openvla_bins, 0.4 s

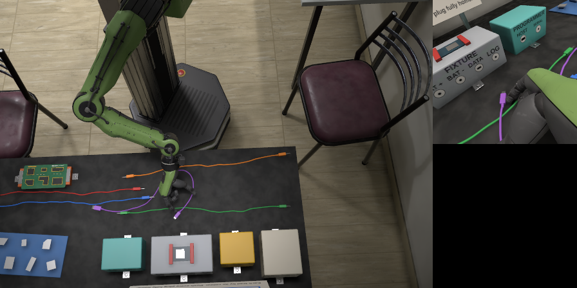R -116 204 1481, 59 64 49, -73 68 -2, 51, tips 15 1 124, 15 92 126, 7 43 74, -10 40 66. Base. Camera 1471, -2 -37 -93

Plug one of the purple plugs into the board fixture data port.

140 135 121 126 130 130 136 128 128 128 128 128 128 128 128 128 128 128 128 128 128 128
